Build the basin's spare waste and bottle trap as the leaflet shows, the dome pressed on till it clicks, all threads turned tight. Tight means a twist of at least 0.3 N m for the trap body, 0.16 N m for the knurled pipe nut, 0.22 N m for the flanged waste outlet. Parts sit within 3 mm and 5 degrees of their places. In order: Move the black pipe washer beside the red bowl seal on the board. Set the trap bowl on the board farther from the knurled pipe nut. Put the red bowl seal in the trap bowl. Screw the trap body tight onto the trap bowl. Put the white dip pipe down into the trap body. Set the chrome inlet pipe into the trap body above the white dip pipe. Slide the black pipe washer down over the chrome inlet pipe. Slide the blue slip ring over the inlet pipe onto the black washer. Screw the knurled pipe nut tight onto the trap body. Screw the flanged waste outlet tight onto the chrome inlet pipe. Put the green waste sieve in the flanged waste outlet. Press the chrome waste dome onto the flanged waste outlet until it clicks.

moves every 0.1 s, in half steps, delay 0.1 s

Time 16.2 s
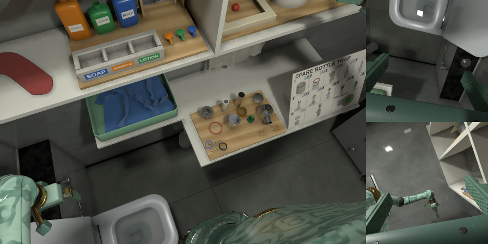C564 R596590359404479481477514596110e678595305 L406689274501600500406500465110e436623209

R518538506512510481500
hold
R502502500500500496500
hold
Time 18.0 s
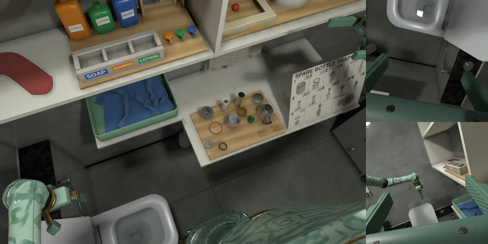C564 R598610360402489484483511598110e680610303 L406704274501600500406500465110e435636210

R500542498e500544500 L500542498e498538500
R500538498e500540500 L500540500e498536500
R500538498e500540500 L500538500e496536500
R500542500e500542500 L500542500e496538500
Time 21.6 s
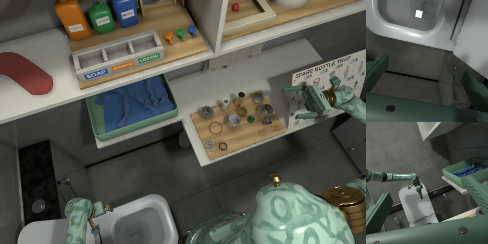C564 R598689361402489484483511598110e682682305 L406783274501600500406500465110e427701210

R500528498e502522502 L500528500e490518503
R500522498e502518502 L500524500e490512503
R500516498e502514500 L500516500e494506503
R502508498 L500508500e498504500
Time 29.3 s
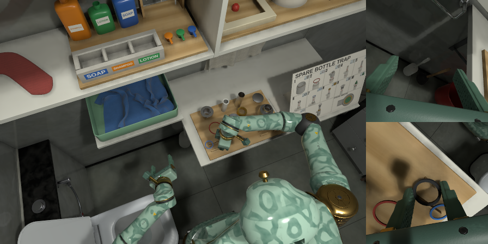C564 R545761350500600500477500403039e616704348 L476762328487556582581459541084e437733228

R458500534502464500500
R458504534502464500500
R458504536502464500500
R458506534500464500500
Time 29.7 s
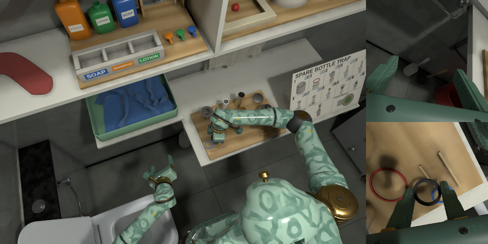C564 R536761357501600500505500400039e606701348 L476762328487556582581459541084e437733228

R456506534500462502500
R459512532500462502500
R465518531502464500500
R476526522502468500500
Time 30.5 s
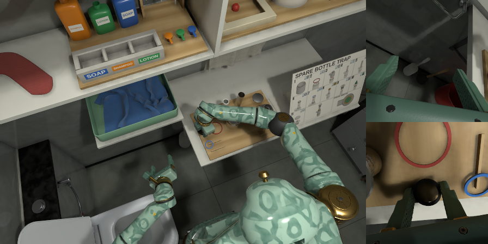C564 R525768367500600500546500411039e593702346 L476762328487556582581459541084e437733228

R502500500500500500500
hold
R502500500500500500514
hold
hold
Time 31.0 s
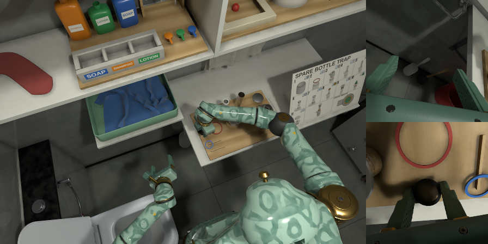C564 R525768367500600500546500411053e593702346 L476762328487556582581459541084e437733228

hold
R500484498 L519492508504508504500
R500460498500498500500 L554482521507520511500
R508436503500496500500 L579474532511528515500
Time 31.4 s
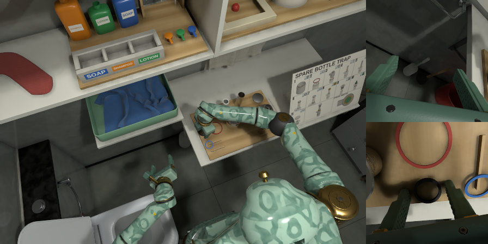C564 R525766367500600500546500411053e594699347 L479761330489555583584460537084e438735230

R522422506500496500500 L589472533514530517500
R541426510500496500517e541462514 L593472531514532517500
R565444516498494500500 L596472528514532517500
R582468522498494498500 L598472528514532517500
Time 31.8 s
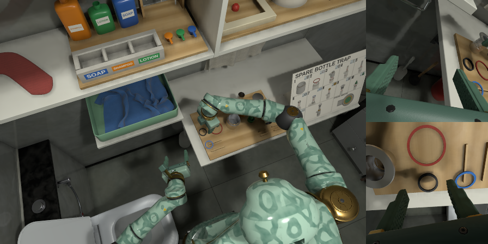C564 R531751369499600501549501413070e603691349 L498756336502546589594469513084e444740241

R590486525500494498500 L602474526517532516500
R590498525500494500500 L604474522517534514500
R588500525498494500500 L607476517515534514500
R578500522 L607478515515534514500
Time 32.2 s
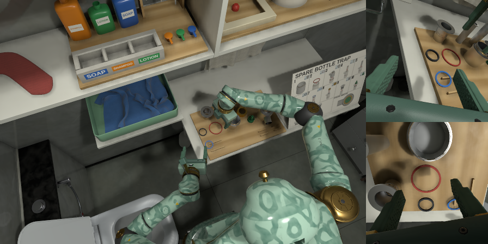C564 R550749374499600500553501415070e620689350 L520750342519537591597481487084e451743253

R563500516500496498500 L607482511517534512500
R543502510 L610484507515534510500
R520500504 L610488503515534510500
L611494499513536507500
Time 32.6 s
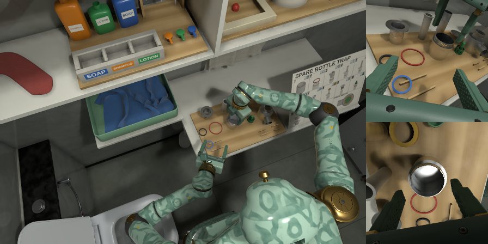C564 R561749377500600500555500417070e628688349 L543747344538529588592492462084e459743265

L611500495513536507500
L587502494510530505500
L543502496
hold
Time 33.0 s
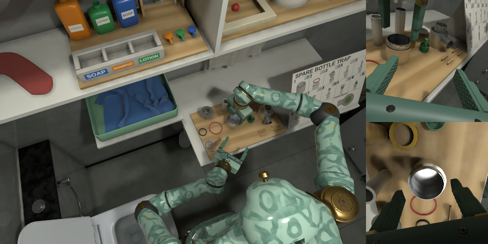C564 R561749377500600500555500417070e627688349 L563747344556524579582501442084e466741273

hold
hold
hold
R500514500
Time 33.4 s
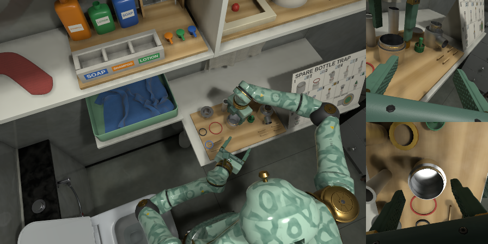C564 R561749377500600500555500417070e627688349 L563747343556524579582500442084e465741273

R500528500
R502530498
R502522498500500502500
R500512498
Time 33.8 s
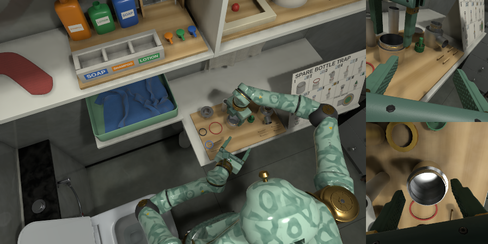C564 R562754377500600500555500416070e627691348 L563747344556524579582500442084e465741273

hold
hold
R500498500500500500480
hold
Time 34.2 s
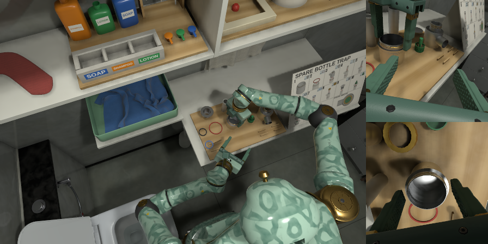C564 R561755377500600500555500416070e627692348 L563747343556524579582500442084e465741273

hold
hold
R502498496
R511486487
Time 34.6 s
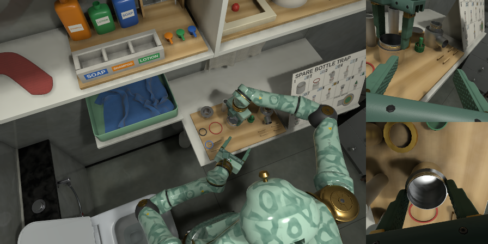C564 R562755377500600500555500416057e627692348 L563747343556524579582500442084e465741273

R523474472500500500490
R539474454
R552484441
R552496441e560506478
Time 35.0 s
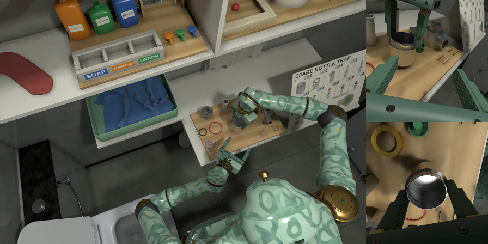C564 R569751369499600501555501417057e638690346 L563747343556524579582500442084e465741273

R543506450
R527518467
R514524483
R505516492
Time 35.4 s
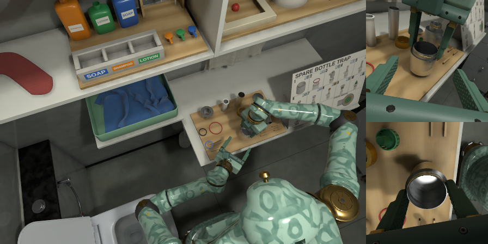C564 R576754361500600500555500416057e645692342 L563747343556524579582500442084e465741273

R500504498
R500500498
hold
R500502498500500500513
hold
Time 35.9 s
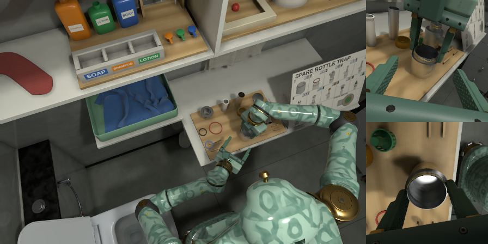C564 R576755361500600500555500416058e645693342 L563747343556524579582500442084e465741273

R500500500
R500498500
R500494500500502500500
R498472500500508500500
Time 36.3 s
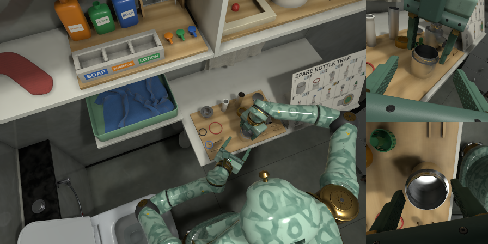C564 R576755361500600500555500416070e645693342 L563747343556524579582500442084e465741273

R492448501500518500500
R477442506500526500500
R461450512500532500509
R446470517500534500500
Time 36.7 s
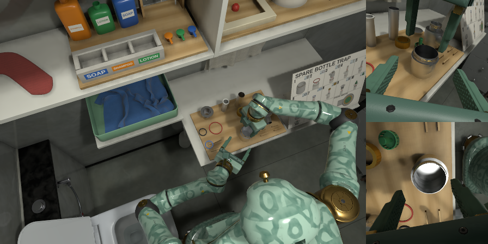C564 R571744363500600500539500408079e641688344 L563747343556524579582500442084e465741273

R436490520500536500500
R434506520500536500500
R434516520500534500500
R438526518502534500500
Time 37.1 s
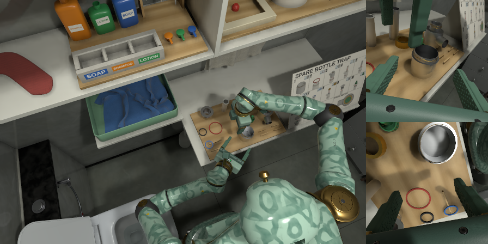C564 R557745367500600499514499401079e627690349 L563747343556524579582500442084e465741273

R442536516502534500500
R448544517502536502500
R452550515502534502500
R459548512502532500500
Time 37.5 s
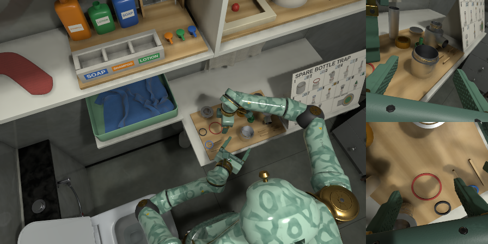C564 R546754371500600499487499401079e615696349 L563747343556524579582500442084e465741273

R465540511502528500500
R479524506
R494508501502504502500
hold
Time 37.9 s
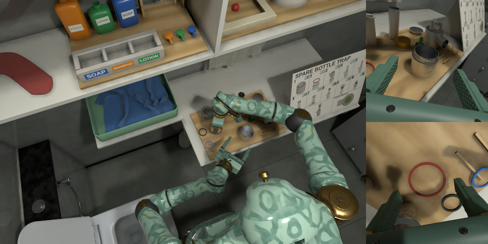C564 R541759372500600500475500403079e609700349 L563747343556524579582500442084e465741273

R502500500500500500500
R500500500
hold
hold
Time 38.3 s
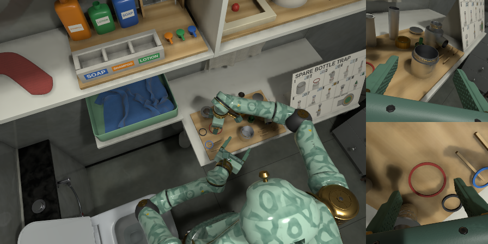C564 R541759372500600500475500403079e609700349 L563747343556524579582500442084e465741273

hold
R500498498
hold
hold
R500498500
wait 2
R500520498
R500540498
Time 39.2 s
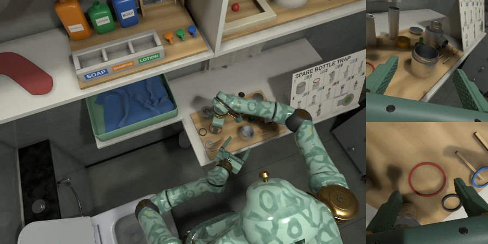C564 R541761372500600500475500403079e609701348 L563747343556524579582500442084e465741273

R500544498
R500534500
R502518500
hold
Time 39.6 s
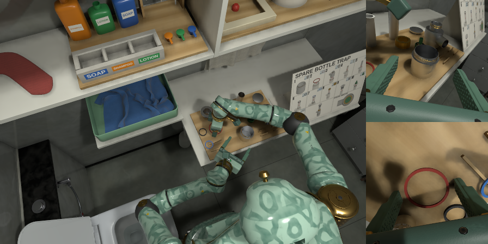C564 R541768372500600500475500403079e608705347 L563747343556524579582500442084e465741273

hold
R500498500500500500483
hold
hold
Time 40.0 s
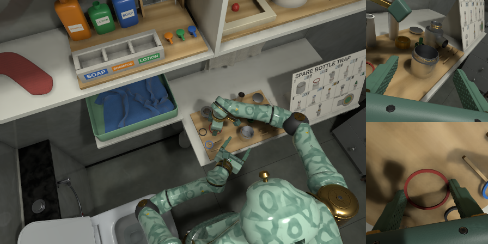C564 R541768372500600500475500403065e608705347 L563747343556524579582500442084e465741273

R500500498
R500494498502500500496
R504470496
R515442495
R539432488e548470507
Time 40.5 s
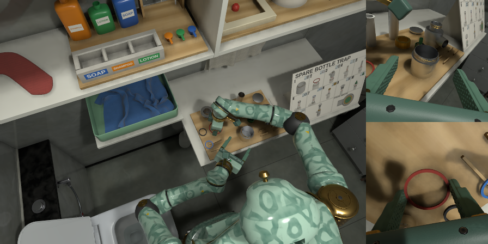C564 R542764372500600501475501403065e611701348 L563747344556524579582500442084e465741273

R566436478498500500500
R583442474
R587448470
R590464469
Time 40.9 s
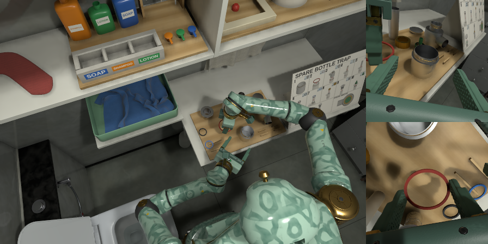C564 R556751368499600501475501403065e628695348 L563747343556524579581500442084e465741273

R589482471
R579500476
R562512480
R533512487
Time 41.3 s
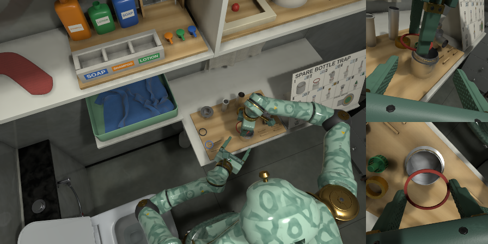C564 R573748362499600501475501403065e644694343 L563747343556524579581500442084e465741273

R511504495
hold
hold
R502506498
